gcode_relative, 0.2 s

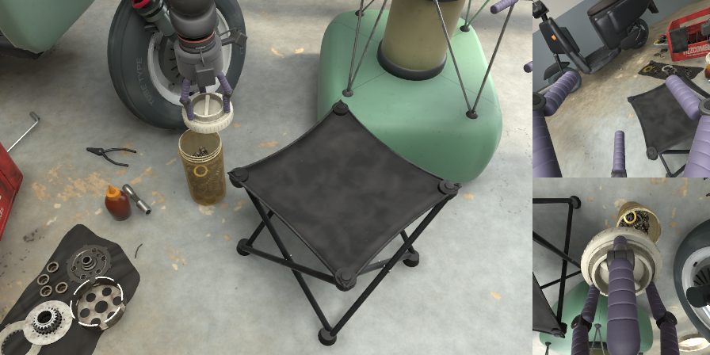R 342 -470 327, 1 1 -100, -17 -98 -1, 69. L 415 24 575, 59 -80 -7, -80 -60 2, 102. Camera 1007 -299 970, -61 -5 -79, -8 100 0

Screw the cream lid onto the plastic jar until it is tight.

T1 G91 G1 X-8.6 Y-16.1 Z-35.1 A0.1 B0.1 C-4.0 S55.1
